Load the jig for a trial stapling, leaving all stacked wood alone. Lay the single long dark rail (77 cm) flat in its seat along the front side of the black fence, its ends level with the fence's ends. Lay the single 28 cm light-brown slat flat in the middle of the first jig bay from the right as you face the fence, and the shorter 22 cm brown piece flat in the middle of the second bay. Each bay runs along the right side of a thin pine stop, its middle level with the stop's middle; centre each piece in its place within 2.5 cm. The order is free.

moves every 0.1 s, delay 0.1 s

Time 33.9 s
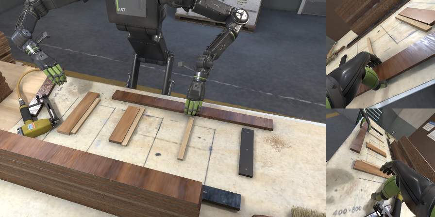C543 R376664478516598492582483445078t515500624i521593625m504593625r488593621l472595607e335613566 L529692459490599497529506596054t516486625i521417626m504417625r487417621l473417610e589617536

L498475500t502464490i500521496m500515497
L498470501t501468492i500518497m501513498
L498471502t499472494i500515498m501511498r501504500
L498481501t498477496i500512499m501509499
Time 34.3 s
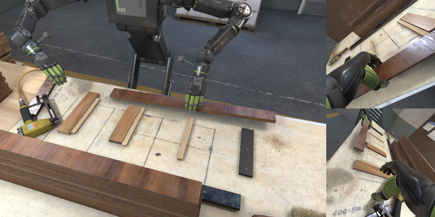C543 R376664478516598492582483445078t515500624i521593625m504593625r488593621l472595607e335613566 L529683459490599497528506596054t517487625i521418625m504419625r487419621l473422610e591610535

Lt498479497i500510499m500508499r500503500
L499497500t498482497i500509499
Lt499482497i500508499m500507499r500502500
L499497500t500478497i500510499m500508499r500503500
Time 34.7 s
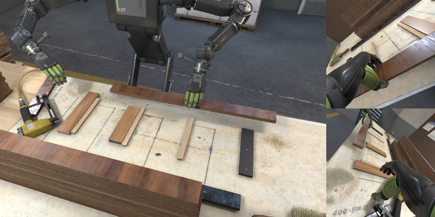C543 R376664478516598492582483445078t515500624i521593625m504593625r488593621l472595607e335613566 L529680459490599497528506596055t515488625i521419625m504419625r487418622l473422610e591607535

L495497495t501473495i500512498m500509498
L491497488499500500500t501470494i500514498m500511498r500504500e495506486
L489497482e492526492
L483498477e485548494
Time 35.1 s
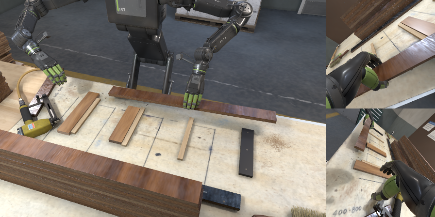C543 R376664478516598492582483445078t515500624i521593625m504593625r488593621l472595607e335613566 L526680455490599496528506596054t515488624i521419625m504419625r487418622l473422610e590607531

L478497472499500501500r501504499
L473497468
L471497463t500472495i500513499m501510498
L469496461498499501500
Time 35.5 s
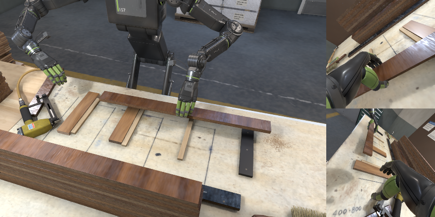C543 R376664478516598492582483445078t515500624i521593625m504593625r488593621l472595607e335613566 L516681442489599496529507596054t515488624i521419625m504419625r488418621l473422610e582627526

L469496460t500473495i500512499
L470496461
L470496461t501474495m500509498r500503500
L470497461i499511499
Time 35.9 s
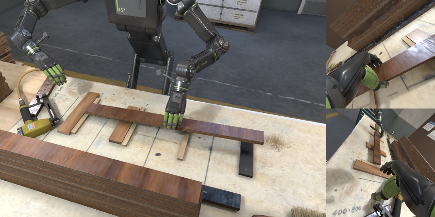C543 R376664478516598492582483445078t515500624i521593625m504593625r488593621l472595607e335613566 L502680424489599495529507596055t515488624i521419626m504419625r488418621l473422610e565640512

L470498461498500501500t501475496
L471498460
L471498460
L470498461
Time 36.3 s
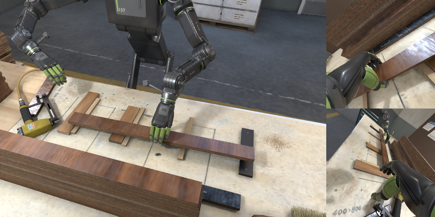C543 R376664478516598492582483445078t515500624i521593625m504593625r488593621l472595607e335613566 L488681407489599495529508595055t515488624i520419626m504419625r488418622l473422610e547642498

L470499461
L475499465498499501500t500474495i500512498
L481498473
L489498484
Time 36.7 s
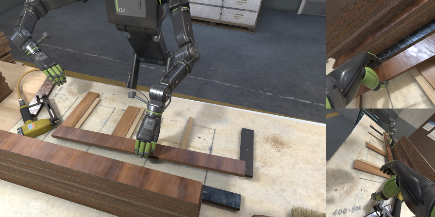C543 R376664478516598492582483445078t515500624i521593625m504593625r488593621l472595607e335613566 L476682391489599494529509595055t515488624i520419625m504419625r488418622l473422610e527636486

hold
L502497500
hold
hold
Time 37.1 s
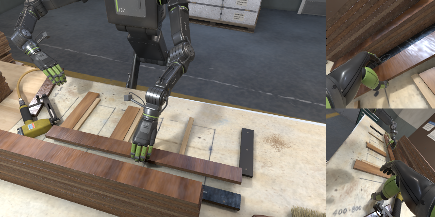C543 R376664478516598492582482445078t515500624i521593625m504593625r488593621l472595607e335613566 L473682388489599493529510595054t515488624i521419625m504419625r488418622l473422610e521633484

L501497501500499500500
L500498501
L497501500500500499500
L495506500
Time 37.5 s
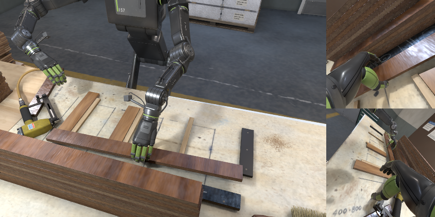C543 R376664478516598492582483445078t515500624i521593625m504593625r488593621l472595607e335613566 L473682388489599493528509595054t515488624i521419625m504419625r488418622l473422610e520633484

L497510501
L500511501499500500500
L501510501
L501508502t500481498i500508500m501507499r500502500
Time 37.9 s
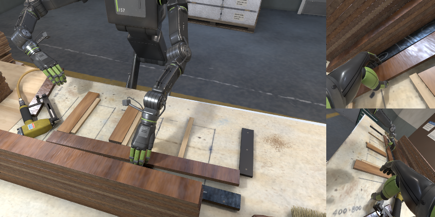C543 R376664478516598492582483445078t515500624i521593625m504593625r488593621l472595607e335613566 L472688388490599493529510595054t515488624i521419625m504419625r488418622l473422610e517633483

L502503502t500495500i500502500m500502500r500501500
L501499502t500501500i500499500m500499500r500499500l500499500
Lt500503500i500497500m500496500r500496500l500496500
Lt500504500i500495500m500495500r500495500l500494500
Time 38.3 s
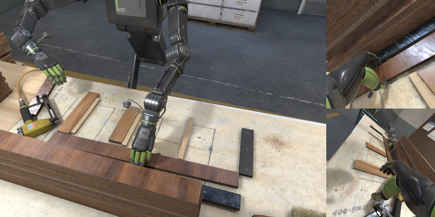C543 R376664478516598492582482445078t515500624i521593625m504593625r488593621l472595607e335613566 L472689388490599493529510595058t515491625i521418625m504418626r488417622l473422610e516633484

Ll500496500
Li500499500m500497500r500499500l500498500
Lm500497500
L501500501499500500500m500496500
L502498501494500501500
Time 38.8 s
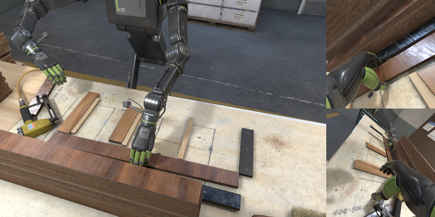C543 R376664478516598492582482445078t515500624i521593625m504593625r488593621l472595607e335613566 L472689388490599493529510595064t515494625i521414625m504415625r488413622l473417610e516633484

L502496501490500503500m499495500
L500496497493501503500
L497497491497501501500t500501500m500499500l500499500
L496498488499501500500m500501501l500498500
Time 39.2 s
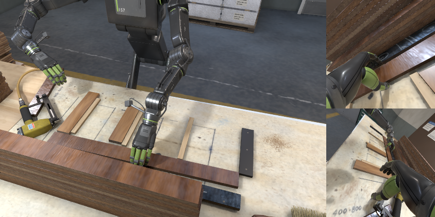C543 R376664478516598492582482445078t515500624i521593625m504593625r488593621l472595607e335613566 L472688387487598483529520594066t515495625i521414625m503413625r488414622l473417610e519637486

L496499489m500498501l500498500
L498499494500501500500t500497500
Lt501495500l500499500
Lt501495500
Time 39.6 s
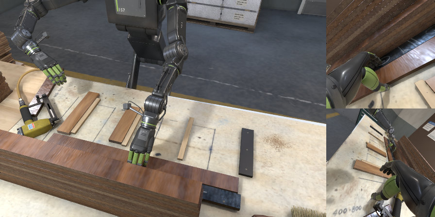C543 R376664478516598492582482445078t515500624i521593625m504593625r488593621l472595607e335613566 L470688383487598483530521593069t515498624i521414625m503414625r488414622l473415610e513632483

Lt501495500
Lt501495500
L501498501t501495500m501499500
L501487504t501494500
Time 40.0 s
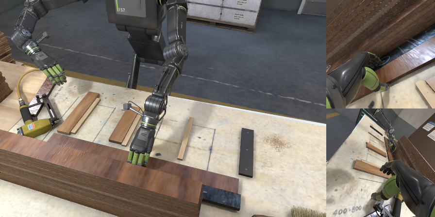C543 R376664478516598492582482445078t515500624i521593625m504593625r488593621l472595607e335613566 L470688382487598482531521593067t515496624i521414625m504414625r488414622l473414610e513632483

L502474507t501500500i500494500m501493500r500494500l501497500
L508465511t500503500i500492500m500493500r500493500l500495499
L512464513t500506500l500495499e529502505
L515466513500499500500t499505500i500497500r500497500l499495498e528499504
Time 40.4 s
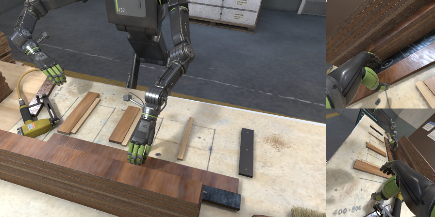C543 R376664478516598492582482445078t515500624i521593625m504593625r488593621l472595607e335613566 L472677385487597482530521593073t516496624i521408626m504408625r488408622l473410609e521634484

L514471513
L513474513501499500500l500497499
L512477511
L508486507
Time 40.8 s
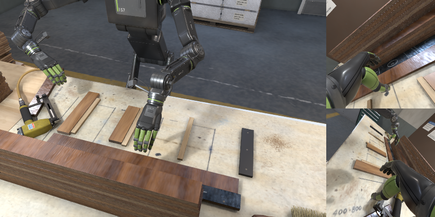C543 R376664478516598492582482445078t515500624i521593625m504593625r488593621l472595607e335613566 L478666391487598482528521594078t515500624i521406626m504407625r487406622l473408608e532635486

hold
hold
hold
hold
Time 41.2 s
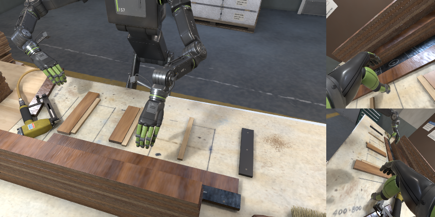C543 R376664478516598492582483445078t515500624i521593625m504593625r488593621l472595607e335613566 L479664392487598482528521594079t515500624i521406626m504407625r487406622l473405607e534634487

hold
L501498501
hold
hold
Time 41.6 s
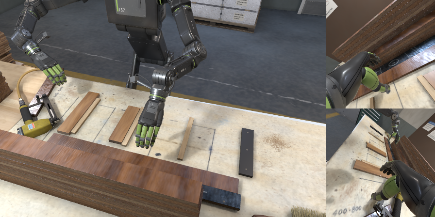C543 R376664478516598492582482445078t515500624i521593625m504593625r488593621l472595607e335613566 L479663392487598482528521594079t515500624i521406626m504407625r487406622l473405607e534634487

hold
hold
hold
hold
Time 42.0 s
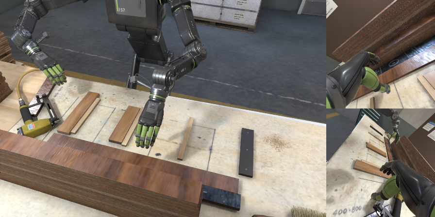C543 R376664478516598492582482445078t515500624i521593625m504593625r488593621l472595607e335613566 L479663392487598482528521594079t515500624i521406626m504407625r487406622l473405607e534634487

done
